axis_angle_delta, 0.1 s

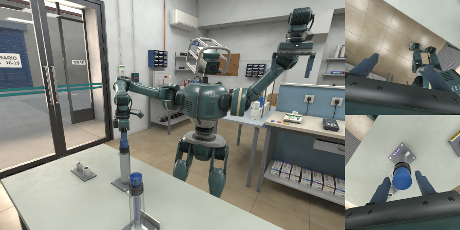R 482 -278 234, 0 0 -100, 73 68 0, 60. L 273 396 570, 0 0 -100, 0 -100 0, 110. Base. Camera 1137 246 593, -89 -37 -26, -39 92 2

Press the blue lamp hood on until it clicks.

right position: 0.0 -0.1 -0.1; rotation: -0.07 0.99 -0.10 0.2
left position: 0.0 0.0 0.0
base: 0.0 0.0 0.0
